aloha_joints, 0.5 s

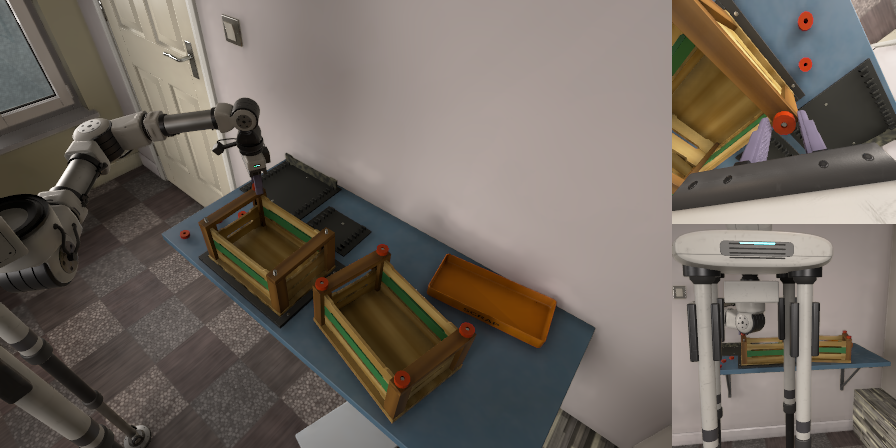R joints -51 93 83 96 86 97 161, 766 22 159, -1 0 -100, 45 89 0, 38. Torso joints 619. Base. Camera 243 -721 873, 54 46 -70, 65 -76 1
[-0.883, 1.630, 1.448, 1.682, 1.493, 1.692, 2.805, 0.34, 0.619, 0.000, 0.000, 0.000]

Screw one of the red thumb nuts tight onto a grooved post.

[-0.887, 1.649, 1.462, 1.682, 1.473, 1.673, 2.176, 0.34, 0.619, 0.000, 0.000, 0.000]
